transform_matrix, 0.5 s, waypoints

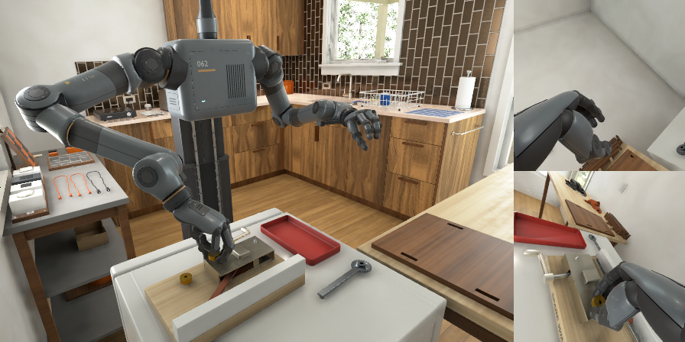R 494 -257 79, 1 0 -100, 77 64 1, 17, tips 16 30 123, 25 62 124, 6 64 125, -13 40 59. L 509 248 253, 70 -30 -65, -60 25 -76, 36, tips 17 -21 124, 26 -73 125, 6 -73 124, -13 -40 67. Camera 1046 -506 482, -78 53 -33, 57 82 -4
right matrix: -0.638 0.770 0.009 0.494 0.770 0.638 0.004 -0.257 -0.003 0.010 -1.000 0.079; gripper: 0.017; thumb: 0.016 0.030 0.123; index: 0.025 0.062 0.124; middle: 0.006 0.064 0.125; ring: -0.013 0.040 0.059
left matrix: -0.393 -0.596 0.700 0.509 -0.919 0.253 -0.301 0.248 0.003 -0.762 -0.647 0.253; gripper: 0.036; thumb: 0.017 -0.021 0.124; index: 0.026 -0.073 0.125; middle: 0.006 -0.073 0.124; ring: -0.013 -0.040 0.067

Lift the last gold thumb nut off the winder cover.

right matrix: -0.999 0.047 0.015 0.496 0.047 0.999 -0.003 -0.261 -0.016 -0.002 -1.000 0.080; gripper: 0.003; thumb: 0.017 0.042 0.119; index: 0.024 0.055 0.122; middle: 0.006 0.056 0.121; ring: -0.013 0.041 0.057
left matrix: -0.394 -0.596 0.700 0.508 -0.919 0.252 -0.302 0.249 0.004 -0.762 -0.648 0.253; gripper: 0.035; middle: 0.006 -0.074 0.124
